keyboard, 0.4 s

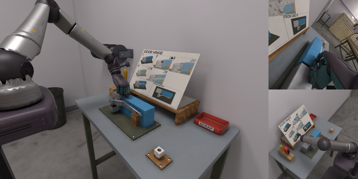R -63 313 710, -4 100 0, 61 2 -79, 8, tips 17 31 107, 18 62 108, 6 45 64, -10 42 57, -22 41 53. Base. Camera 416, 0 35 94, 100 1 0

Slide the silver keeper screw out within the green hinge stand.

> thumb 0 -3 2 index -1 5 2
